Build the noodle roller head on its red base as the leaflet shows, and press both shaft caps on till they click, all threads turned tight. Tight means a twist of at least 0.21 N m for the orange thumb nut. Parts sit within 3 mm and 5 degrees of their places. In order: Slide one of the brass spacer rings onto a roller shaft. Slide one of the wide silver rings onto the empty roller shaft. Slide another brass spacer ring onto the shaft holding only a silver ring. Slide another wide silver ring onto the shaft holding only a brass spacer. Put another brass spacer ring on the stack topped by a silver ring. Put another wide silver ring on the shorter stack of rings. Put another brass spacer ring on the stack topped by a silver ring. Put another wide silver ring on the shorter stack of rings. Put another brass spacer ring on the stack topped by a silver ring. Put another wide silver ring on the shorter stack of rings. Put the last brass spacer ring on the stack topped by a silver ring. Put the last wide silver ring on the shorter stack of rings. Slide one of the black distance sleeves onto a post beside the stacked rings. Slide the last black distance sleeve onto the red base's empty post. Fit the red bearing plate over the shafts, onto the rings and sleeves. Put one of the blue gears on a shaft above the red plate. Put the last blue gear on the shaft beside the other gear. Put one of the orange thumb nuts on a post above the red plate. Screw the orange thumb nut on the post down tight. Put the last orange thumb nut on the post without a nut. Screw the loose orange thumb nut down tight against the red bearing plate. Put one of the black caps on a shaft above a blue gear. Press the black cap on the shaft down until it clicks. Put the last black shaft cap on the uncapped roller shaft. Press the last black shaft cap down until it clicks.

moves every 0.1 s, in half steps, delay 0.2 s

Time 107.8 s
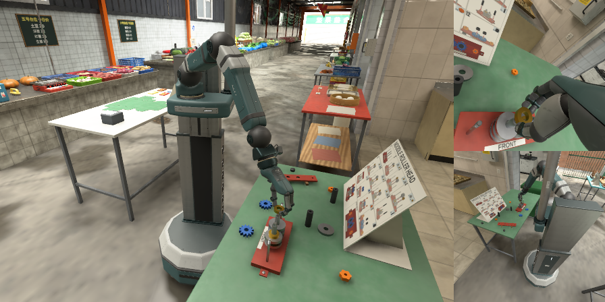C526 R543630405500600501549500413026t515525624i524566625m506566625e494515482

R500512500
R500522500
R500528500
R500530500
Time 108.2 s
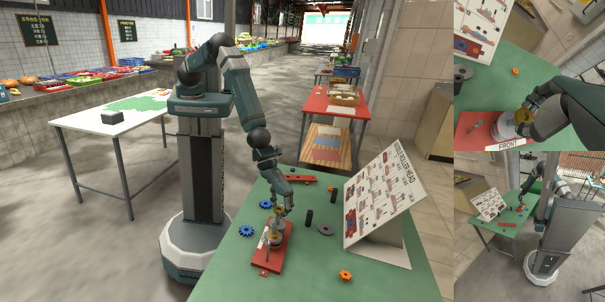C526 R543633406500600501549500413026t515525624i524566625m506566625e495516481

R498536500
R500540500t500509498i499495499m500496499
R500536500t500503500i500498500m500499500
R500526500t500499500i500501500m500501500
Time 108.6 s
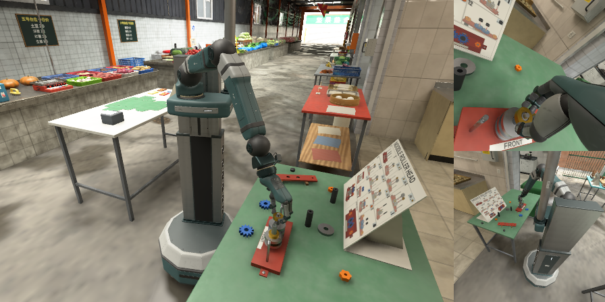C526 R543640406500600501549501413026t515525624i524566625m506566625e496522480

R498514500t500497500i500503500m500503500
Rt500496500i500505500m500505500
Rm500504500
Rt500499500m500503500
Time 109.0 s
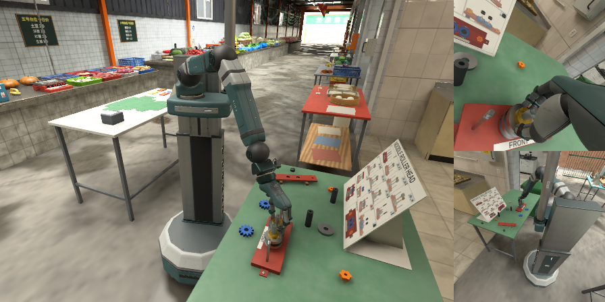C526 R543644405500600500549500413031t515522624i524568625m506568625e496525479

R502500500t500497500i500508500m500507500
R506484501500498500500t500488500i500519499m500518499
R516468503500496500500i500519499m500515500
R543462510500492500500t501491500i500509500m500508500
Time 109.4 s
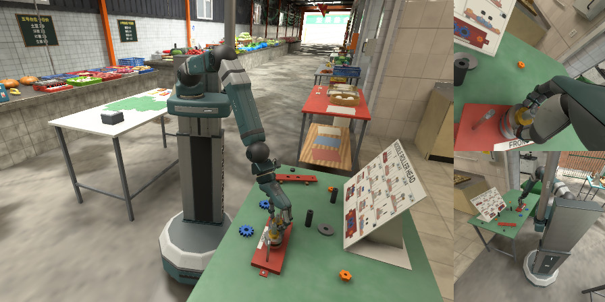C526 R543643405500600500550500413046t514517624i524578626m506578625e496524479

R570464516500488500500i500500501
R586470521502486500500i500497500
R586474519500486500500i500498500
R566482516500490500500
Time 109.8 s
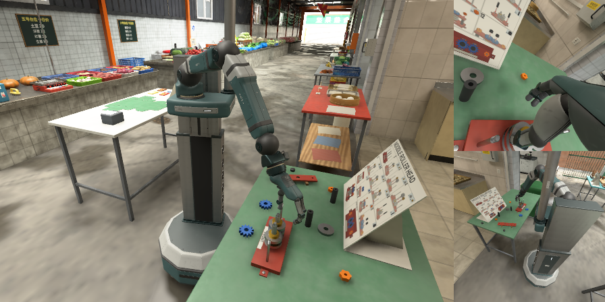C526 R556635408500600500556500417063t515508624i524587626m506586625e501522483

R545488512500494500500
R523494506
R510498504
hold
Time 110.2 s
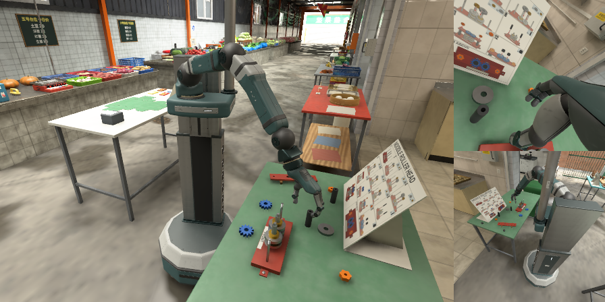C526 R566633410500600501561501420063t515508624i524586625m506586625e505524485

hold
R500500500500500500500
R500508500e500510500
R498526500e500526500
R498542500e500540500
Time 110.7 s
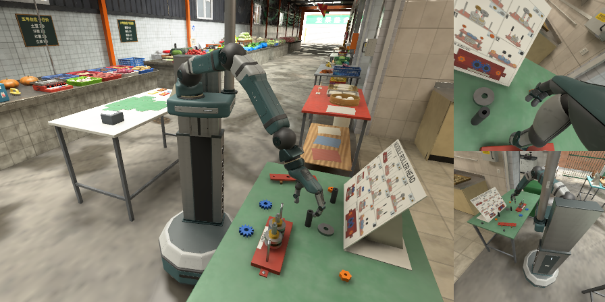C526 R567633411500600501561501420063t515508624i524586625m506586625e505524485

R500548500e500546498
R500548500e500546498
R500538500e500540500
R498524500e498526502
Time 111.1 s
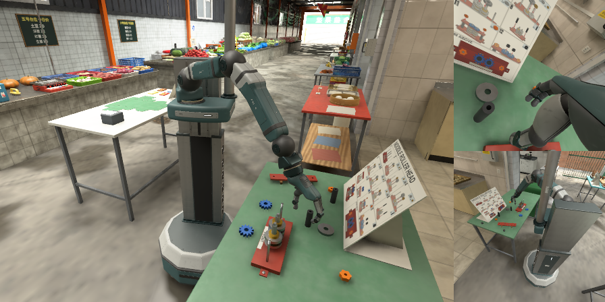C526 R567642411500600501561501420063t515508624i524586625m506586625e505534485

hold
hold
hold
hold
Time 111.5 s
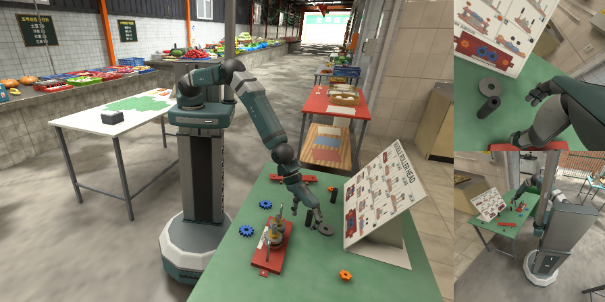C526 R567646411500600501561501420063t515508624i524586625m506586625e505537485

hold
R502484502
R506472503
R521474506500496500500
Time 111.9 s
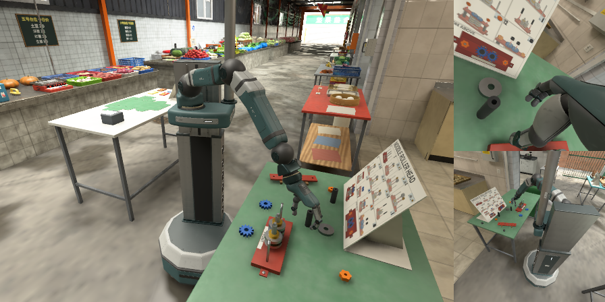C526 R567645411500600501561501420063t515508624i524586625m506586625e505536485

R539486509500494500500
R563496513500490500500
R580504518500488500500
R582508520500488500500
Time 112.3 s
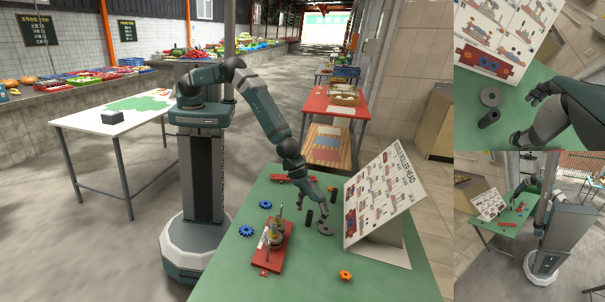C526 R575641412500600500564501423063t515508624i524586625m506586625e508537487

R572516517500490500500
R549534513
R525550506498498498500
R510548504
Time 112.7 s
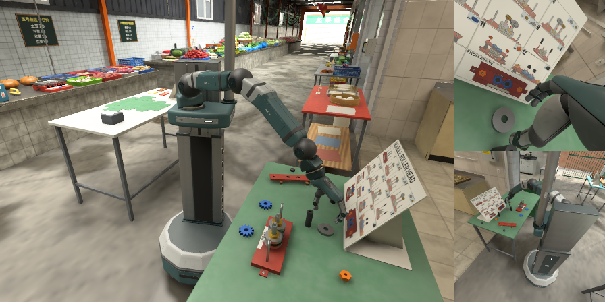C526 R589645415499600501569501428063t515508624i524586625m506586625e514549489

R502536502
R500518500
R500506500500500500500
hold
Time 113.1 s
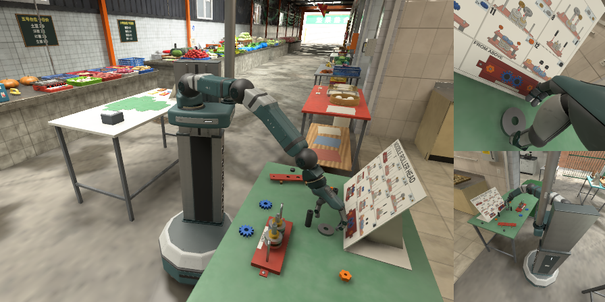C526 R590653416500600500569500428063t515508624i524586625m506586625e515555489

hold
R500520500
R500538500t500505500i500495500m501495500
R500544500
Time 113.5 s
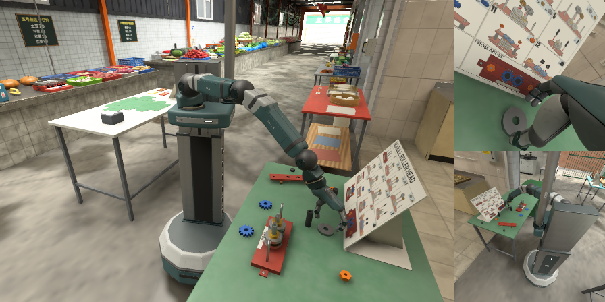C526 R590654416500600500569500428063t515508624i524586625m506586625e515557489

R500534500t500505500i500495500m500495500
R498520500t500504500i500495500m500495500
Rt500501500i500499500m500499500
Rt500509499i500496499m500496499
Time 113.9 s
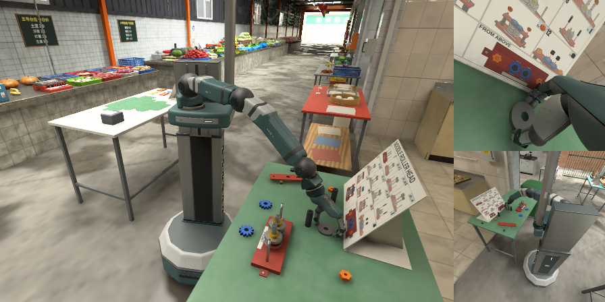C526 R591661416500600500569500428053t515512624i524580625m507580625e515564489

Rt501522497i499491499m499491498
R498502502t502531493i499486498m499487497
R498486500t502527494i499487498
R500462500t501525495i499486498m500486497
R500428500t501521496i498487498m500488497
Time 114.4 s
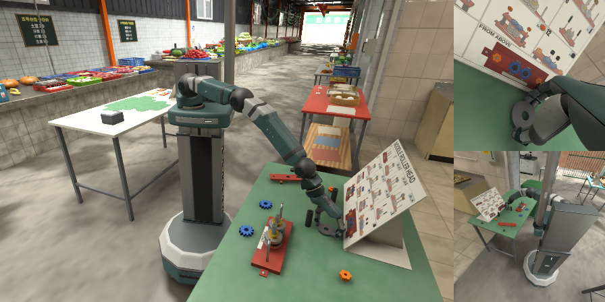C526 R590661416500600501569501428048t516516624i524579625m506579625e515563488

R496408499t500518497i499490499m500490498
R481408493500502500500t500515498i499492500m501492499
R462422485500506500500t500512498i499493499m501493499
R436444473500510500500t500511498i499494499m500494499
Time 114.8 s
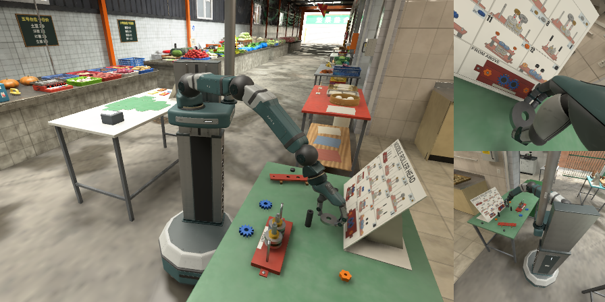C526 R590646416500600500569500428048t515515624i524579625m506579625e514552489

R415462465502514500500t500510499m500495499
R404474459502516500500
R400474458500516502500t501512499m500494499
R398474458500516502500t501514499i499493500m500493499
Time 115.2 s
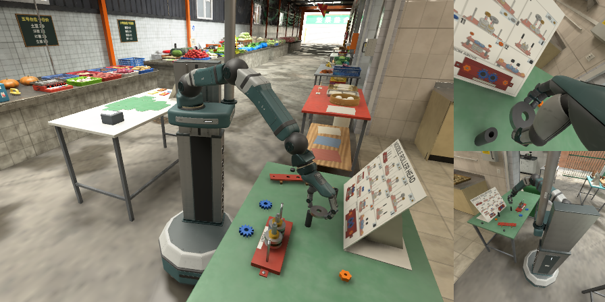C526 R573635409500600500562500421049t515514624i524578625m506579625e506534487

R400474458502516500500t501514498
R400476458502516500500
R404478459500516500500t501513498
R421482466500512500500
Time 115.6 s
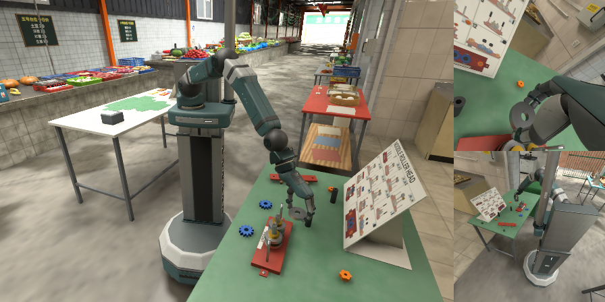C526 R552630400500600501552500415049t515515624i524579626m506579626e496526484

R439490475500510502500t501511499i499494499m500494499
R464504486
R483518495t501511499
R494516499
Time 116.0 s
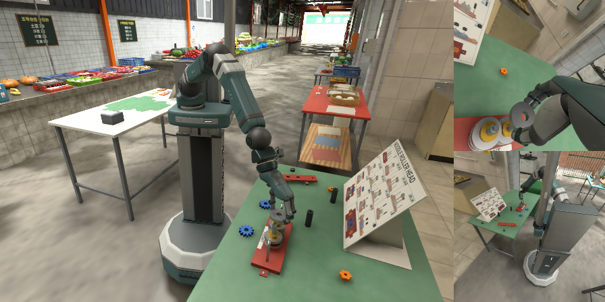C526 R539628395500600500546500411049t515514624i524578626m506579626e490523482

hold
hold
hold
R500510500
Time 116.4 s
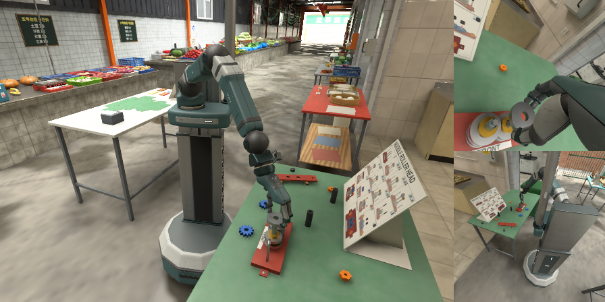C526 R538630395500600500546500411049t516514624i524578625m506578626e490524481

R500522500
R500528500
R500528500
R500534500
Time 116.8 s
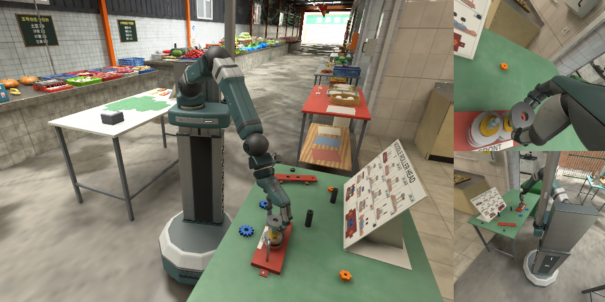C526 R538634395500600500546500411049t516514624i524578625m506578626e491527480

R498540502t500509499i499496500m500496499
R500536500t500503500i500499500m500499500
R500526500t500499500i500501500m500501500
R500512500t500497500i500503500m500503500
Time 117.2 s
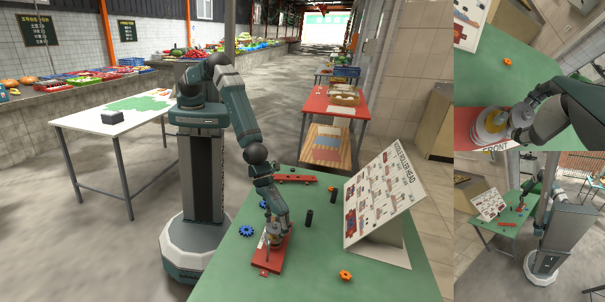C526 R538641395500600500546500411050t515514624i524579626m506579626e491531479

Rt500495500i500505500m500505500
hold
Rt500498500m500503500
R500496502
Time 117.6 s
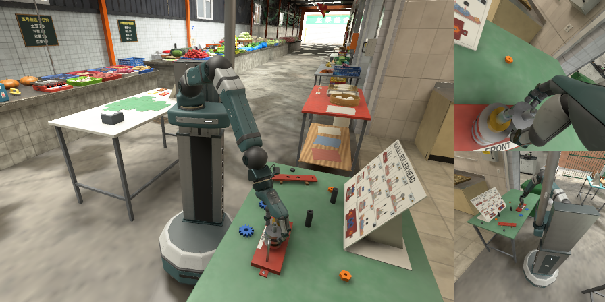C526 R538644395500600500546500411059t515509625i524583626m506583626e492533478

R500478502
R500458500
R503438505
R512430512502498500500t500506500i500495500m500494500
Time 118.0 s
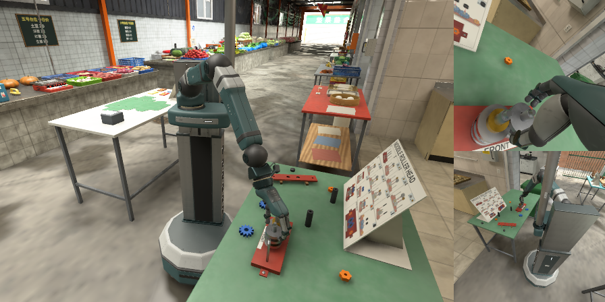C526 R538639395500600500546500411060t515509625i524584626m506584626e491530479

R536448529500494500500t500512500i500489500m500488500
R557480548500488500500t500512500i500488500m500488500
R573502561500484500500t500510500i500495500m500494500
R581512571502482500500t500503500i500496500m500496500
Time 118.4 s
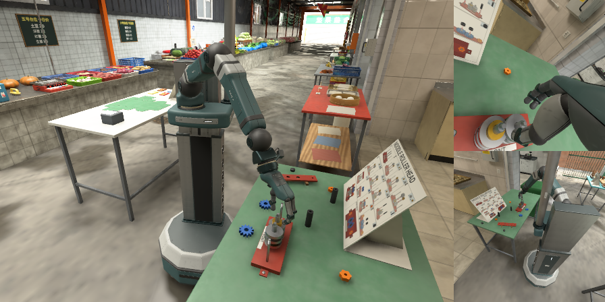C526 R545629401500600500550500413041t515518625i524575626m506574626e493522484

R587514574500482500500t500499500i500499500m500499500
R588516576500482500500t500503499i500495499m500496499
R588516576500482500500t500500499i500499500m500499500
R588516576500482500500t500505499i500497499m500497499
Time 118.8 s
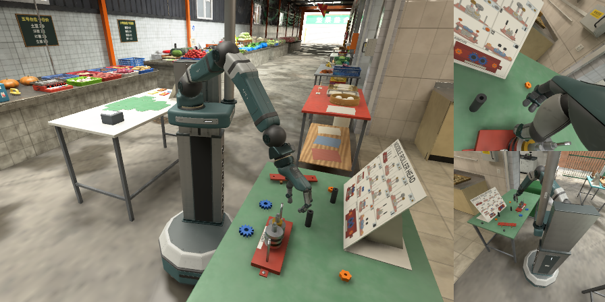C526 R560632413500600500559500420035t515521625i524572626m506571626e499522488

R588516576500482500500t499500500i500501500m500501500
R588516576500482500500t500500501
R588516576500482500500
R588516576500482500500
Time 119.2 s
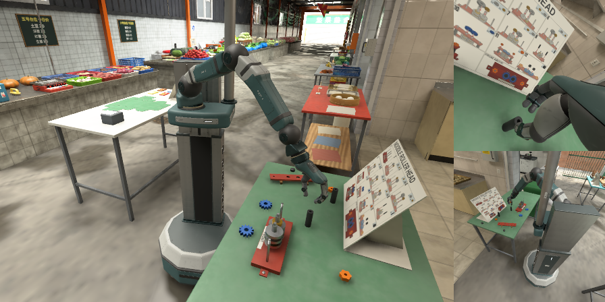C526 R581635431500600500571500430031t515523624i524570625m506570625e510526496

R586514576500482500500
R586514576500482500500
R583514573500484498500
R575514568500486498500
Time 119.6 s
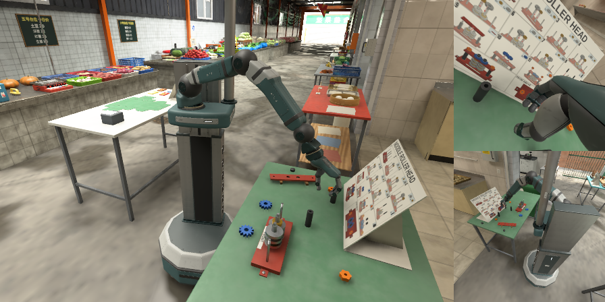C526 R599639446499600500580501440032t515523625i524570625m506570625e519531502

R558510553500488500500
R541506535500492500500
R519504518
R507500507
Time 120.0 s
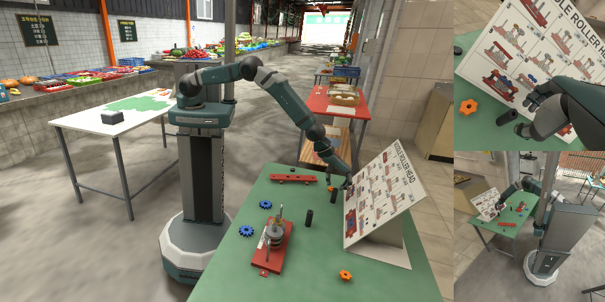C526 R612641457499600501585501447032t515523625i524570625m506570625e525537507

hold
hold
R500512502
R500524502
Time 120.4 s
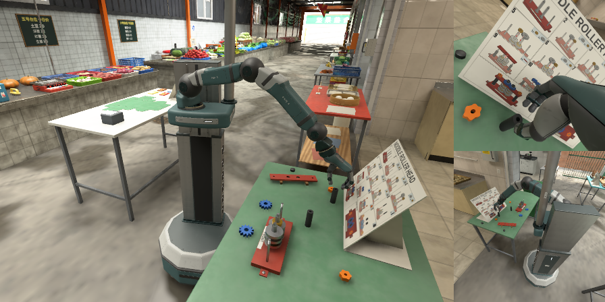C526 R613641458500600501585501448032t515523625i524570625m506570625e525537507

R500532500
R500534498t500506499i500495500m500495500
R498530500i500490500
R500522500t500506500i500496500m500495500
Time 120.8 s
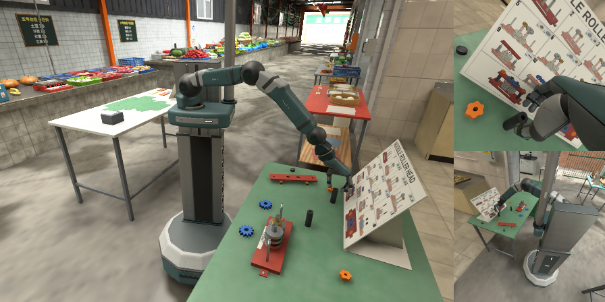C526 R613647458499600501585501448031t515524625i524570625m506570625e526542507

Ri500495500m500495500
Rt500503500m500495500
Rt499500500i499500500m501500500
R498500500t500507498i499497499m500497499
